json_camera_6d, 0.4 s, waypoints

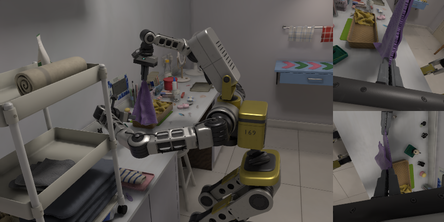R -113 -167 1463, -11 89 44, -92 -26 28, 4. L -172 31 1472, 59 10 80, 79 17 -59, 3. Base. Camera 1492, -6 -93 -37
{"right": {"position": [-0.113, -0.167, 1.463], "rotation": [-0.367, 0.378, -0.850, -0.923, -0.258, 0.285], "gripper": 0.004}, "left": {"position": [-0.172, 0.031, 1.472], "rotation": [0.196, -0.981, -0.019, 0.787, 0.168, -0.594], "gripper": 0.003}, "base": [0.000, 0.000, 0.000]}

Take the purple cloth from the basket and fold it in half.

{"right": {"position": [-0.105, -0.161, 1.466], "rotation": [-0.371, 0.376, -0.849, -0.925, -0.236, 0.299], "gripper": 0.006}, "left": {"position": [-0.173, 0.033, 1.443], "rotation": [0.255, -0.958, 0.133, 0.808, 0.136, -0.573], "gripper": 0.000}, "base": [0.000, 0.000, 0.000]}
